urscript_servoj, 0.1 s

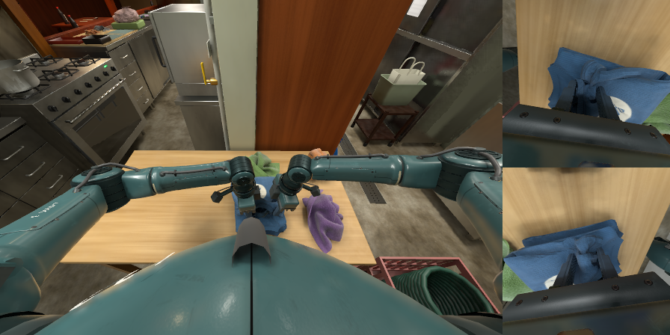R joints 71 36 -102 104 74 -61 -26, 396 -85 867, -1 22 -98, -99 -12 -1, 39. L joints 60 20 -87 98 61 -82 -5, 388 11 869, 1 -7 -100, 99 13 0, 39. Torso joints 483. Base. Head 0 49. Camera 107 0 1408, 66 0 -75, 0 -100 0
servoj([1.2398, 0.6260, -1.7751, 1.8088, 1.2889, -1.0572, -0.4578]) # right
rq_move(165) # right
servoj([1.0385, 0.3448, -1.5271, 1.7034, 1.0600, -1.4298, -0.0796]) # left
rq_move(166) # left
set_torso([0.483])
set_base([0.000, 0.000, 0.0000])
set_head([0.0013, 0.8511])

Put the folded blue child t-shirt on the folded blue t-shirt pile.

servoj([1.2385, 0.6293, -1.7764, 1.8193, 1.2833, -1.0582, -0.4490]) # right
rq_move(154) # right
servoj([1.0352, 0.3446, -1.5265, 1.7037, 1.0671, -1.4323, -0.0801]) # left
rq_move(152) # left
set_base([0.000, 0.000, 0.0001])
set_head([0.0024, 0.8509])
